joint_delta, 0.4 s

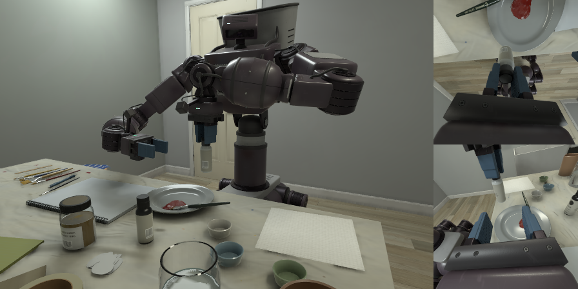R joints 51 40 -42 86 -45 57 -88, 619 -36 145, -17 98 -11, 99 17 1, 58. L joints 73 49 -54 113 74 -99 -117, 571 111 185, 0 0 -100, -19 -98 0, 25. Torso joints 185. Camera 1169 529 318, -83 -53 -20, -54 84 -1

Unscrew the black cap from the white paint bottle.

R500500500499500500500500 L586411449387511517133475
